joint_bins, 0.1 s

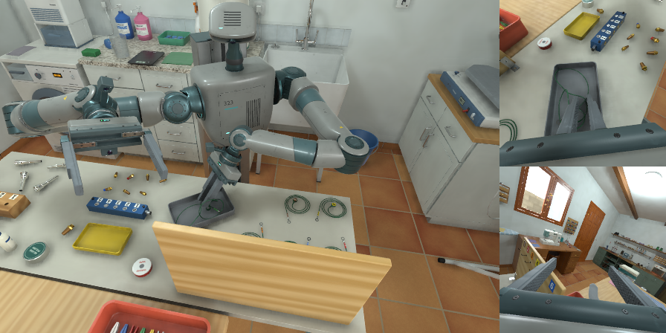R joints 22 96 11 135 53 -47 -134, 567 -417 404, 99 12 -7, 14 -96 24, 128. L joints 84 -1 -86 125 -117 70 46, 351 -243 30, 7 -58 -81, -99 -13 1, 20. Torso joints 568. Camera 973 -356 750, -67 31 -67, 41 91 1

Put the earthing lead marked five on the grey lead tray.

128 128 128 128 128 128 128 255 130 129 130 131 130 129 129 40 128
